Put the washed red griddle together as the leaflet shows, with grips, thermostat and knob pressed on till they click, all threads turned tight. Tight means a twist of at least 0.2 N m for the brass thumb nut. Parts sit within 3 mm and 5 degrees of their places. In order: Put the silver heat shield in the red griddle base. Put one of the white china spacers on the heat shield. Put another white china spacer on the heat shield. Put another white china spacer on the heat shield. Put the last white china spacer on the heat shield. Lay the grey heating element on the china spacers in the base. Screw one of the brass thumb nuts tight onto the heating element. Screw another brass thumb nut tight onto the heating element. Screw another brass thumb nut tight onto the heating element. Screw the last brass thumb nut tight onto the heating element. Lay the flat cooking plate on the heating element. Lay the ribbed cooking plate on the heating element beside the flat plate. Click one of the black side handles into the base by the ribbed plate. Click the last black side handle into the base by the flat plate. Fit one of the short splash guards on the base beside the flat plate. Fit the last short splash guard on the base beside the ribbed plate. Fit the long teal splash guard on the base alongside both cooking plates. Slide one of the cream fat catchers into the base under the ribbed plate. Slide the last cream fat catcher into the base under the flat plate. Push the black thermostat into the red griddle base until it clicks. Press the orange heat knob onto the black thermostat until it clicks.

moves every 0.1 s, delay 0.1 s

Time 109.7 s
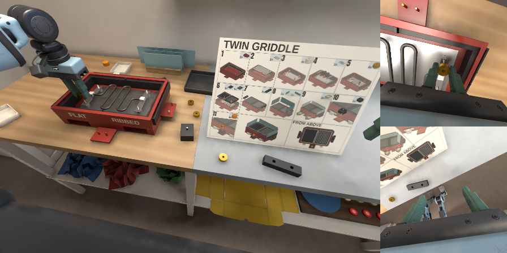C550 R599564291500600500591500458080e640528229 L405587356500600500401500515025e376534286 E510550

L500504496
L500505498
L500505500
L500505500
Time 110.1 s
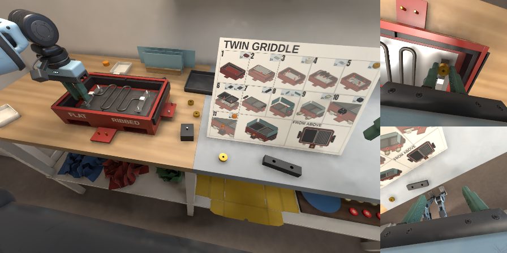C550 R599564291500600500591500458080e640528229 L405589355500600500401500515025e375535285 E510550

L500505500
L500507500
L500500500
hold
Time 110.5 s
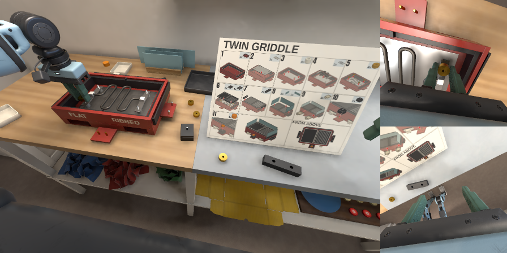C550 R599564291499600500591500458080e639529230 L405590355500600501401499515025e374535285 E510550

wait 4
L499501500
L499502500
L500503500
hold
L500504500
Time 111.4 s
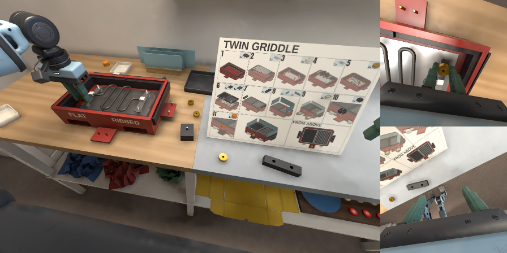C550 R599564291500600500591500458080e640529229 L405590355500600501401500515025e374536285 E510550

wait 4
L500504499
L499504500
L499504500499500499500
L499504501
L500504501
hold
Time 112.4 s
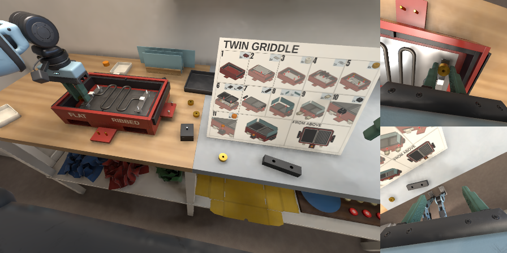C550 R599564291500600500591500458080e639529229 L405590355501600500401501515025e374536285 E510550

L501504501
hold
L502504501
L502504500
L502504498
L501504498
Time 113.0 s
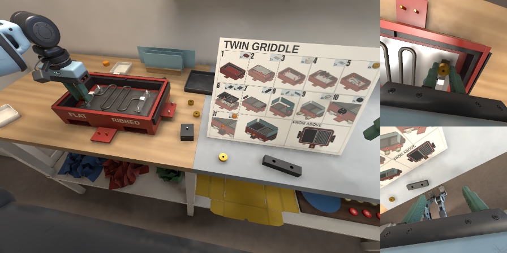C550 R599564291500600500591500458080e640528229 L406590355500600500401500515025e375536285 E510550

L499504498
L498504497
hold
L497504499
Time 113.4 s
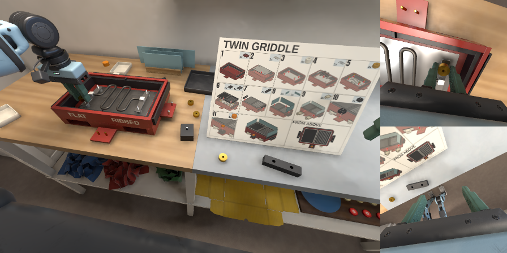C550 R599564291499600500591500458080e639528229 L405590355501600501401501515025e374536284 E510550

L496504499
L496505500
L497505502
L498504503
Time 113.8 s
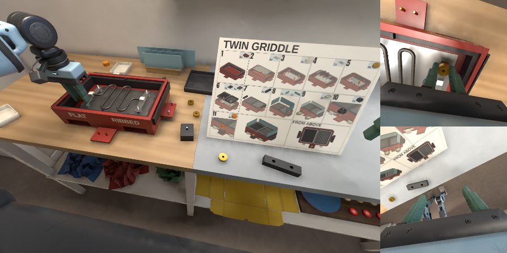C550 R599564291499600500591500458080e639528229 L405590354501600500401501515025e374536284 E510550

L499504503
L500505503
L501504502
L501504502
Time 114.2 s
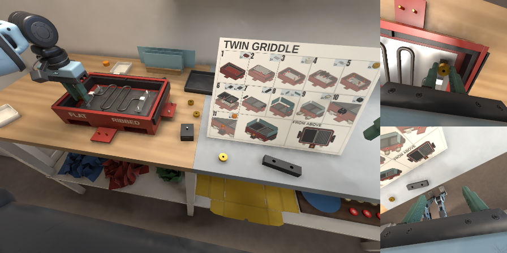C550 R599564291500600500591500458080e640529229 L405590355501600500401501515025e375536285 E510550

L500502501
L500502500
L500502500500500500500
L500502500
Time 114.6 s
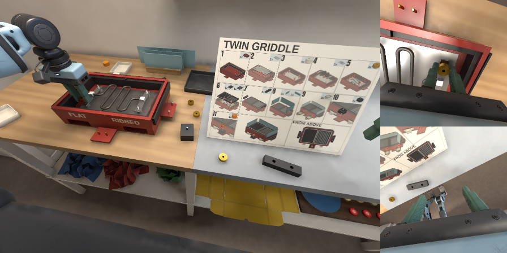C550 R599564291500600500591500458080e640528229 L405591355501600500401501515025e375536285 E510550

L500502500
L500503500
L500504500
L500504500
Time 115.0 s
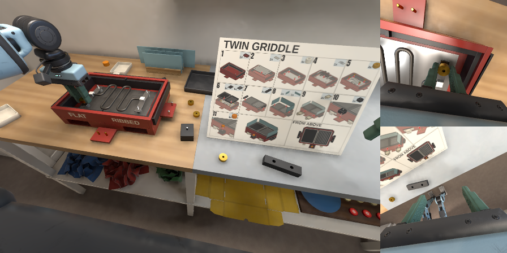C550 R599564291500600500591500458080e640528229 L405592355501600499401501515025e375537285 E510550

L500504500499500500500
L500505500
hold
hold
L499504500
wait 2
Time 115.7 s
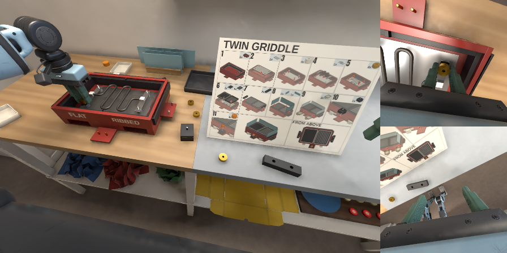C550 R599564291500600500591500458080e639528229 L405592355500600499401501515025e375537285 E510550

L500500501500500500500
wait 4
L500500501500523500504
L500500501500546499500
L500500501500555499500
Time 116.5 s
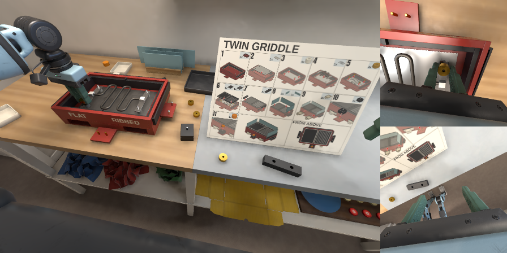C550 R599564291500600500591500458080e640528229 L405592355500600499404501528025e375537285 E510550

L499500501500555499500e500498500
L499500501500556499500
L499500501500555499500
L499500501500556499500
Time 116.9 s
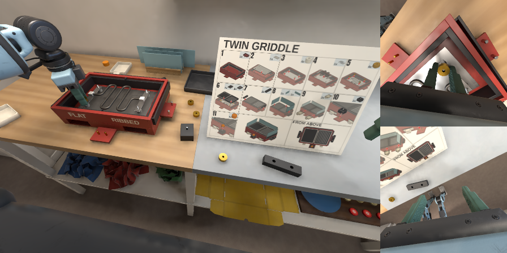C550 R599563291500600500591500458080e639528229 L405592355500600499466501594025e375537285 E510550

L499500501500556500500e500500500
L499500501500556500500
L499500501500555499500e500499500
L499500501500555499500
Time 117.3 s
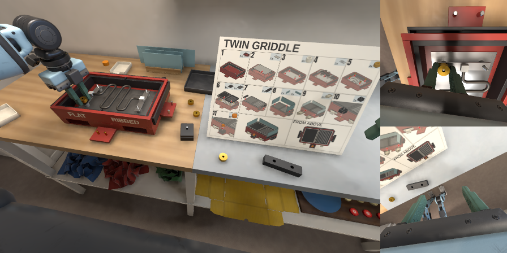C550 R599563291500600500591500458080e639528229 L405592355500600499547501588025e375537285 E510550

L499500501501555499500
L499500502501555500500e500499500
L499500502500548500510
L500500502500510500508
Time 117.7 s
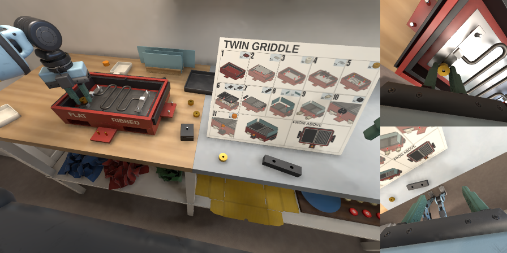C550 R599564291500600500591500458080e640529229 L405593355500600499596500527025e375538285 E510550

L500500501500469500500
L500500500501449500500e498498498
L500500499500445501500
L500499499500445501500
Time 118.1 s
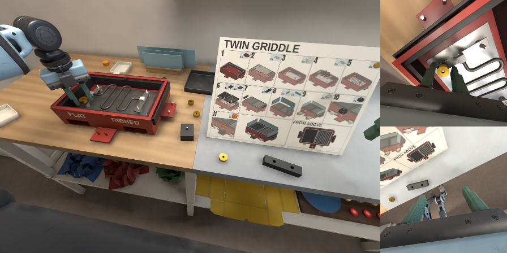C550 R599563291500600500591500458080e640528229 L405592355500600499575500566033e375537285 E510550

L500500500500444501500
L500501500500445500500e500498500
L500500500500445500500
L500499500500445500500
